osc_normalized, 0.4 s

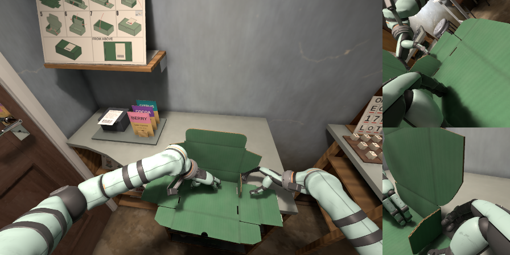R 457 -142 841, -28 68 -68, 93 36 -2, 41, tips 12 13 104, 17 67 105, 4 66 105. L 441 14 814, 13 0 -99, -9 100 -2, 76, tips 12 5 104, 17 -83 106, 3 -84 106. Base. Head 8 34. Camera 149 12 1367, 74 11 -66, 14 -99 -2

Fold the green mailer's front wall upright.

[-0.329, -0.064, 0.080, -0.643, -0.213, 0.196, -0.08, 0.000, 0.000, 0.000, 0.000, 0.000, 0.000, 0.000, 0.000, 0.000, 0.000, 0.000, 0.000, 0.000, 0.000, 0.000, -0.53, 0.000, 0.000, 0.000, 0.000, 0.000, 0.000, 0.004, 0.006, -0.005, 0.000, 0.000, 0.000, 0.000, 0.000]
